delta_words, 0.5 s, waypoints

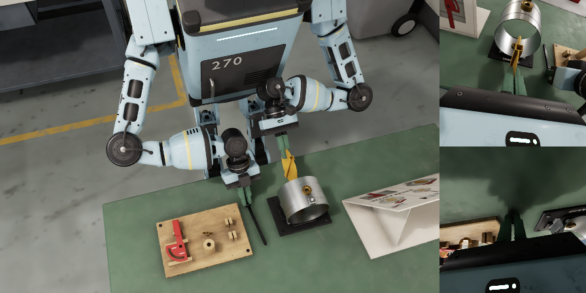R 60 1081 488, 19 84 -51, 94 0 35, 7. L 185 992 602, 22 58 -78, -96 -1 -28, 1. Base. Camera 1097, -2 84 54, 100 2 0

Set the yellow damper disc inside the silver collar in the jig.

R up 25 tipaway 0 close 7 L up 1 tipaway 0 close 1 B500500500
